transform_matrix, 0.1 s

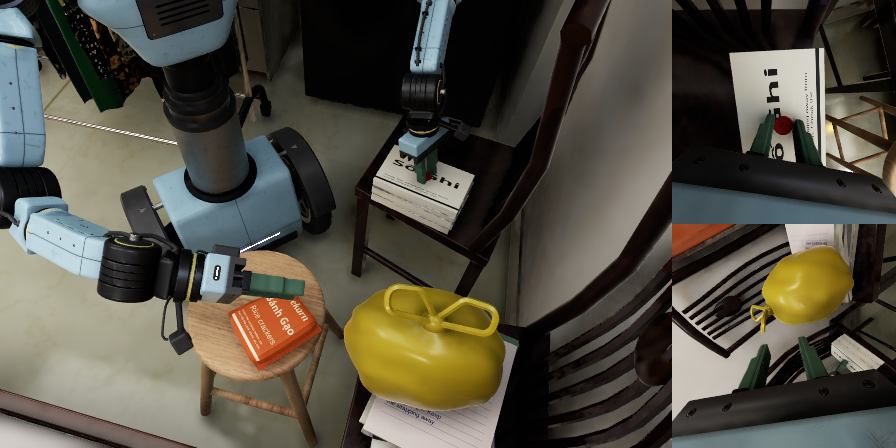R 597 -63 786, 46 83 -33, -41 -13 -90, 40. L 392 369 560, 26 7 -96, 26 -97 0, 27. Camera 874 -159 1387, -47 29 -83, 51 86 1
right matrix: 0.788 -0.414 0.455 0.597 -0.548 -0.134 0.826 -0.063 -0.281 -0.900 -0.333 0.786; gripper: 0.040
left matrix: 0.930 0.259 0.259 0.392 0.250 -0.966 0.069 0.369 0.268 0.000 -0.963 0.560; gripper: 0.027

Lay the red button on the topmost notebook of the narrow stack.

left matrix: 0.930 0.259 0.260 0.392 0.250 -0.966 0.069 0.369 0.269 0.001 -0.963 0.560; gripper: 0.045
